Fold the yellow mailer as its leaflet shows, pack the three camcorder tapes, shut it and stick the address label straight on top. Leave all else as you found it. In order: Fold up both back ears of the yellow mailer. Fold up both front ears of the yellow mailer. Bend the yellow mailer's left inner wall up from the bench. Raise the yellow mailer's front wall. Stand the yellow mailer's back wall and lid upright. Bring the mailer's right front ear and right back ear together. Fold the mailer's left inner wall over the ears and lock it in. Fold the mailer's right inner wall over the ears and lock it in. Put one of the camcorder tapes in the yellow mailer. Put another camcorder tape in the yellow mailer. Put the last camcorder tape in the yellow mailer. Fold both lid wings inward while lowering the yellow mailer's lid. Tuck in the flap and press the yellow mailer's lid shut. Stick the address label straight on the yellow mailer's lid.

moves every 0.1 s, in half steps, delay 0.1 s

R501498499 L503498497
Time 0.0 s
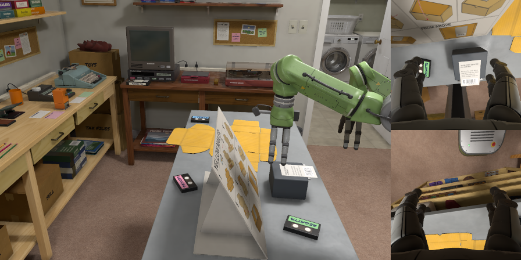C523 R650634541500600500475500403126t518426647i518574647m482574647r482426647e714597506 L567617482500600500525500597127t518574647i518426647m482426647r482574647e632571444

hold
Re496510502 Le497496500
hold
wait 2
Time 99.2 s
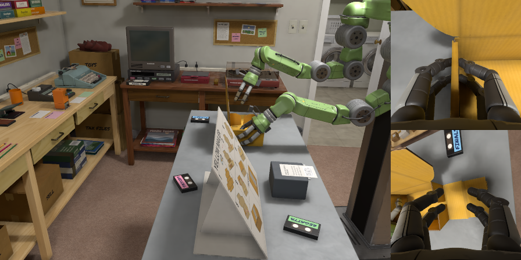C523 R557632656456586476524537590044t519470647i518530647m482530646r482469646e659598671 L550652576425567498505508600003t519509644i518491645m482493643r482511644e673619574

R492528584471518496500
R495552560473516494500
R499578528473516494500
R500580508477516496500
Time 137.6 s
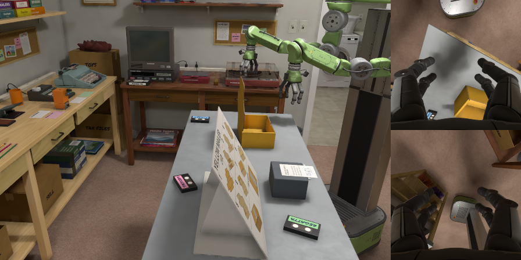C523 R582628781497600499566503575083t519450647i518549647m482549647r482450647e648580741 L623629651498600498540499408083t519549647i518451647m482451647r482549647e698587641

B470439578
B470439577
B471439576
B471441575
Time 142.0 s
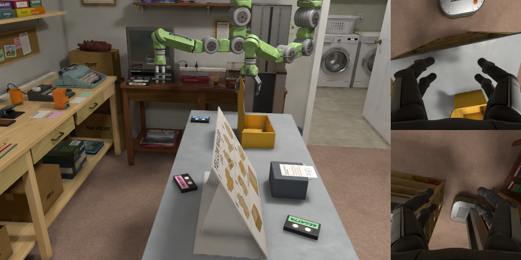C523 R442629734498600497487503599083t519450647i518549647m482549647r482450647e516580757 L567629679500600497595499469083t519549647i518451647m482451647r482549647e624587728

B503439516
B503440516
B502441516
B502442516
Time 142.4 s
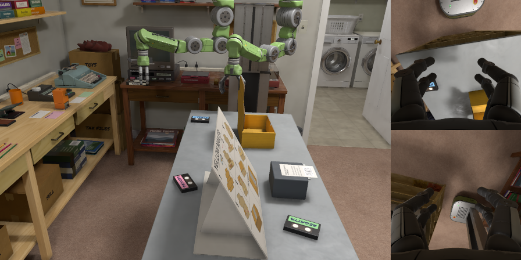C523 R418629729499600497483503598083t519450647i518549647m482549647r482450647e492580755 L546629679500600497596499474083t519549647i518451647m482451647r482549647e601587731

B502443515
B502445515
B501448514
B502449514
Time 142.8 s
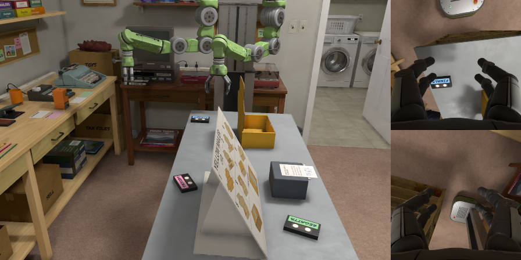C523 R395629722499600497478503597083t519450647i518549647m482549647r482450647e469580752 L525629679500600497598499479083t519549647i518451647m482451647r482549647e580587733

B502452513
B502456512
B501459511
B501462510
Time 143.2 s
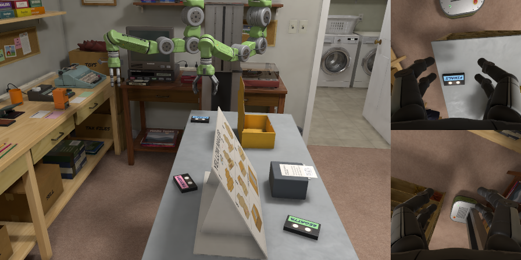C523 R380629717499600497475503597083t519450647i518549647m482549647r482450647e451580749 L511629678501600497598499482083t519549647i518451647m482451647r482549647e562587734

B501466509
B501470508
B500474507
B500477506
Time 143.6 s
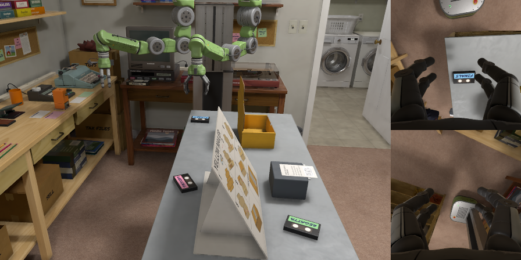C523 R369629713499600497472503596083t519450647i518549647m482549647r482450647e439580747 L501629677501600497599499484083t519549647i518451647m482451647r482549647e550587734

B501482505
B501487504
B500491502
hold
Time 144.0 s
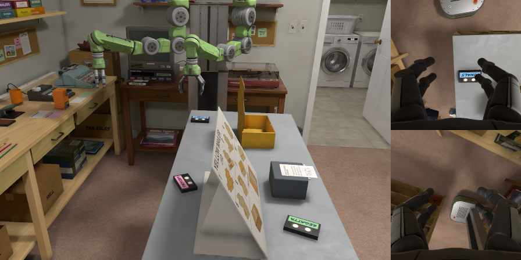C523 R363629711499600497471503596083t519450647i518549647m482549647r482450647e433580746 L495629676501600497599499485083t519549647i518451647m482451647r482549647e545587734

hold
hold
hold
hold
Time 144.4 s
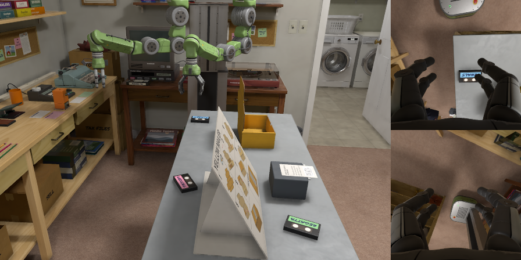C523 R364628711499600497471503596083t519450647i518549647m482549647r482450647e433580746 L496629676500600497599499485083t519549647i518451647m482451647r482549647e544587734

hold
hold
B500498503
B500494507
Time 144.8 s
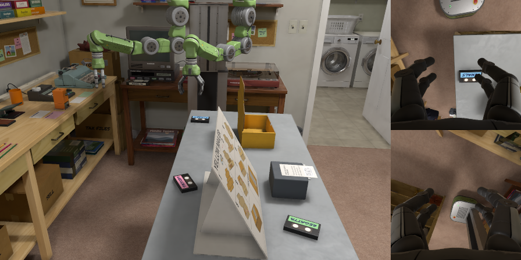C523 R363629710499600497471503596083t519450647i518549647m482549647r482450647e433580745 L496629676501600497599499486083t519549647i518451647m482451647r482549647e544587734

B499489513
B499485517
B499482522
B499478527
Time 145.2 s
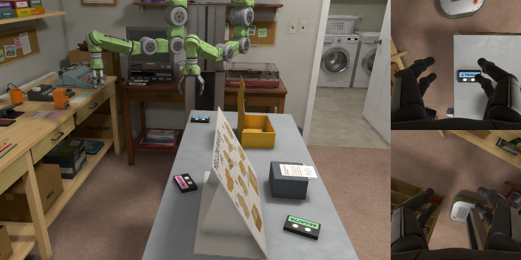C523 R361628703499600497466503594083t519450647i518549647m482549647r482450647e429580741 L495629675501600497600499490083t519549647i518451647m482451647r482549647e541587736

B498474532
B498470536
B499466541
B499463545
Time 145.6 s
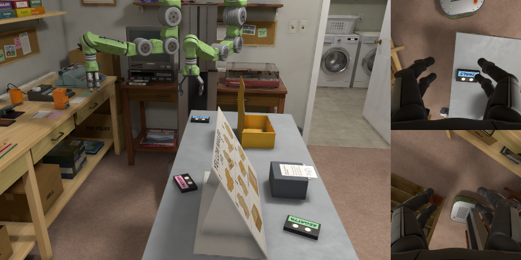C523 R359628687499600497457503590083t519450647i518549647m482549647r482450647e421580732 L495629673501600497600499501083t519549647i518451647m482451647r482549647e533587738

B498460548
B498457552
B499454556
B499451559
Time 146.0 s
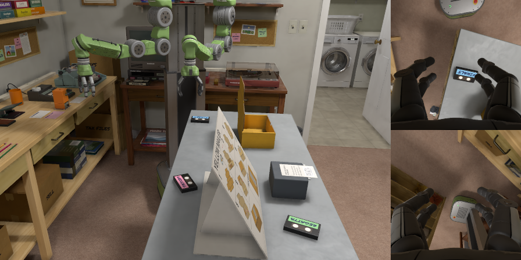C523 R357629662500600497443503582083t519450647i518549647m482549647r482450647e413580716 L494629670501600498599499516083t519549647i518451647m482451647r482549647e522587740

B499449562
B499447564
B499444567
B499443569
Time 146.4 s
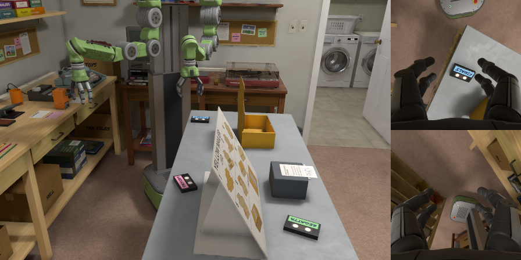C523 R362629628501600497427503568083t519450647i518549647m482549647r482450647e405580696 L494629665502600498593499537083t519549647i518451647m482451647r482549647e508587740

B499442571
B499441572
B499439574
B499438574
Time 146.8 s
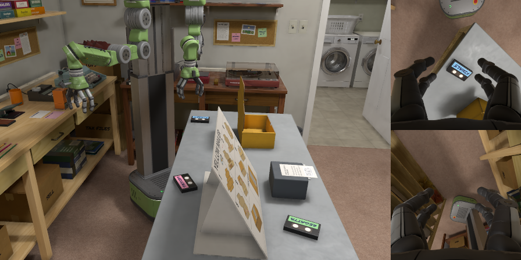C523 R373629600501600497415503553083t519450647i518549647m482549647r482450647e402580672 L495629662502600498584499554083t519549647i518451647m482451647r482549647e493587737

B499438575
B500439575
B500439574
B499439573
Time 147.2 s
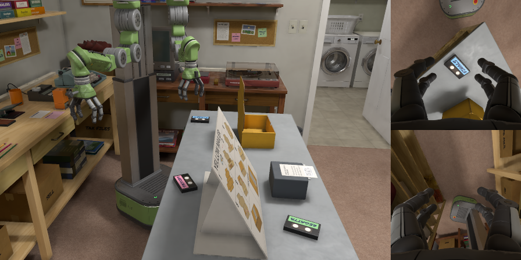C523 R394629566502600497405503530083t519450647i518549647m482549647r482450647e404580647 L497629657502600499568499573083t519549647i518451647m482451647r482549647e478587730

B499440573
B499441572
B499442570
B499444568
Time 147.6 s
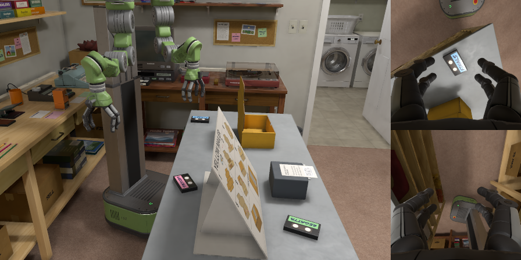C523 R415629546502600498401503512083t519450647i518549647m482549647r482450647e411580623 L499629653503600499553499585083t519549647i518451647m482451647r482549647e466587721

B499446565
B499447564
B499450561
B499453558
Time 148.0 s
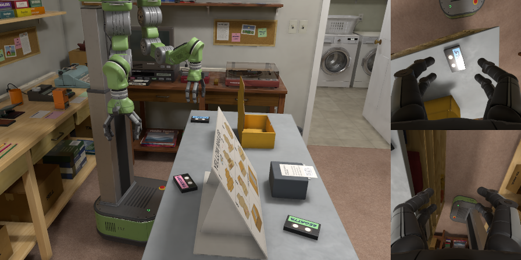C523 R440629529503600498400503493083t519450647i518549647m482549647r482450647e421580604 L503629651503600500536499593083t519549647i518451647m482451647r482549647e456587711

B498456554
B498458550
B498461546
B499465543
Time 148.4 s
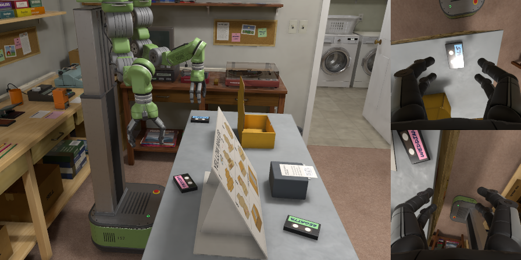C523 R462629519503600499403503478083t519450647i518549647m482549647r482450647e432580591 L505629649503600500521499598083t519549647i518451647m482451647r482549647e450587701

B499469539
B499472534
B498475529
B499479525
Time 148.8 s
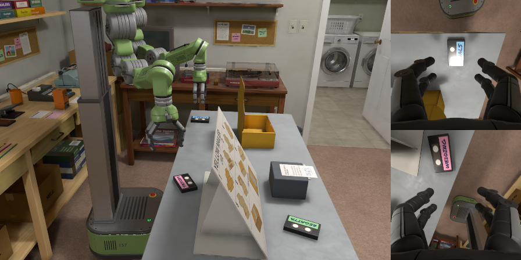C523 R479629514503600499405503467083t519450647i518549647m482549647r482450647e441580582 L508629648502600501511499599083t519549647i518451647m482451647r482549647e447587694

B499484520
B499488515
B499492510
B500496505
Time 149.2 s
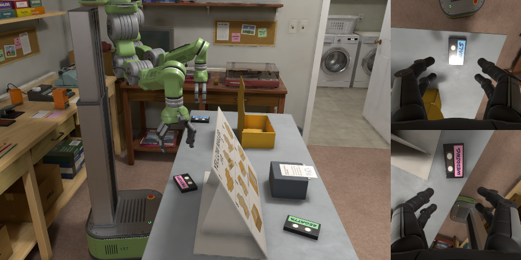C523 R486629513503600499407503463083t519450647i518549647m482549647r482450647e445580579 L508629648503600501506499600083t519549647i518451647m482451647r482549647e446587691

hold
hold
R505514486 L496528504499502501500
R509532465500502503500 L495556503499506501500
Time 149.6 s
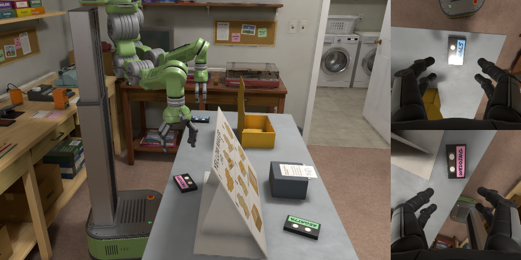C523 R487630512503600499407503463083t519450647i518549647m482549647r482450647e446580578 L508631648502600500506500600083t519549647i518451647m482451647r482549647e446588691

R518548447 L495570503500508503500
R522556439500504503500 L496562504500506503500
R520552445 L497540506499504501500
R513538458499502501500
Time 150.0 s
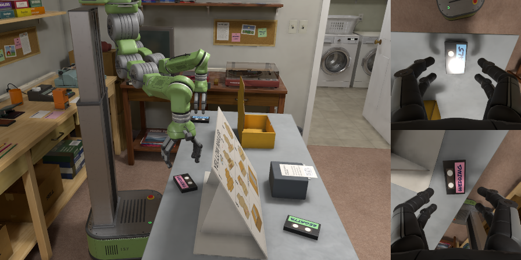C523 R491641500500600501406500465083t519450647i518549647m482549647r482450647e452579567 L508644648500600500511500599083t519549647i518451647m482451647r482549647e445594692

R506518478
hold
R497498503
hold
